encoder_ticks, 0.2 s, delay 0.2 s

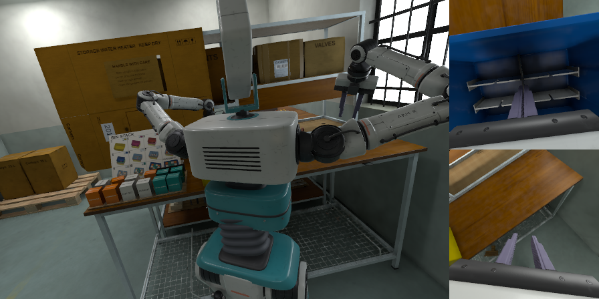R joints 145 73 -106 115 106 -94 57, 425 -328 1209, 45 9 -89, -20 -96 -20, 38. L joints -37 128 37 108 -63 75 -20, 428 313 1037, 1 0 -100, -85 -53 -1, 2. Torso joints 387. Base. Camera -562 -224 1430, 85 41 -33, 38 -91 -14
3696,2880,846,3354,3254,983,2700,38,1629,3505,2464,3273,1328,2902,1818,2,387,0,0,2048

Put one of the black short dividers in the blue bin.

3696,2880,846,3353,3254,983,2699,38,1626,3508,2464,3271,1330,2903,1818,14,387,0,0,2048
